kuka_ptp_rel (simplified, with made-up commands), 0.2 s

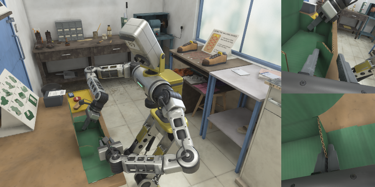R joints 86 24 -98 118 -133 87 -83, 451 -40 858, 59 0 -81, 1 -100 0, 2. L joints 27 68 -47 108 -32 54 -94, 367 148 876, 2 -98 -21, -100 -2 0, 40. Torso joints 329. Base. Camera 488 925 1563, -33 -81 -48, -92 39 -1

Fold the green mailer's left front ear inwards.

R: GRIP(0.0)
L: PTP_REL {A1 -0.82, A2 1.26, A3 1.07, A4 -1.69, A5 1.65, A6 2.44, A7 -1.66}
L: GRIP(40.2)
